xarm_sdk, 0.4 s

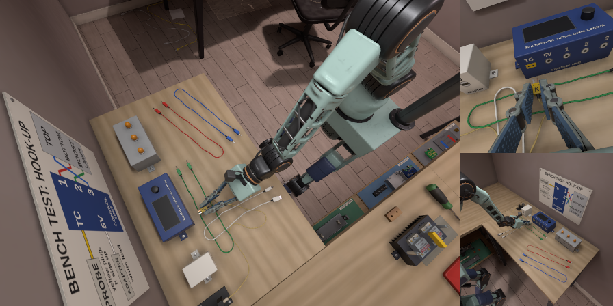R 652 17 51, 78 -3 -62, -3 -100 0, 15. Camera 682 101 744, -26 -28 -93, -84 54 7
arm.set_servo_cartesian([652.5, 17.2, 51.5, 179.9, -51.7, -1.8])
arm.set_gripper_position(92)

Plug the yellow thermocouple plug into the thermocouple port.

arm.set_servo_cartesian([666.8, 17.6, 60.1, 179.8, -52.6, -0.9])
arm.set_gripper_position(49)
